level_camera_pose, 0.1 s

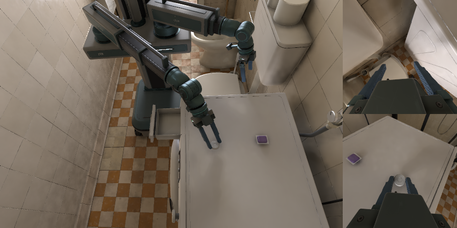R 84 744 294, 35 73 -59, -86 0 -51, 34. L 298 800 687, 22 97 -14, -52 0 -85, 80. Camera 1638, -10 86 51, 99 12 0
R521686324535573441414500449034 L574700422522597486448500415080

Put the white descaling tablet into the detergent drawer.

R513686335530573439410500456001
